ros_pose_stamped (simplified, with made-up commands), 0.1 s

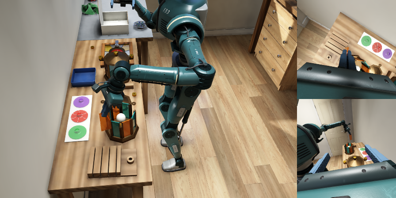R 347 -159 388, 3 100 -7, 100 -2 8, 110. L 420 561 262, 40 14 -90, 34 -94 0, 2. Base. Camera 286 1304 1033, -4 -73 -69, -100 6 0
right_pose: {position: {x: 0.3469, y: -0.1595, z: 0.3876}, orientation: {x: -0.505, y: -0.529, z: -0.507, w: 0.456}}
right_gripper: {position: 0.1100}
left_pose: {position: {x: 0.4199, y: 0.5613, z: 0.2616}, orientation: {x: -0.962, y: -0.166, z: -0.216, w: 0.037}}
left_gripper: {position: 0.0022}
base: {forward: 0.0000, left: 0.0000, turn_left: 0.000}

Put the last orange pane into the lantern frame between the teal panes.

left_pose: {position: {x: 0.3954, y: 0.5245, z: 0.2617}, orientation: {x: -0.977, y: 0.003, z: -0.214, w: -0.004}}
left_gripper: {position: 0.0039}
base: {forward: -0.0002, left: 0.0001, turn_left: 0.000}
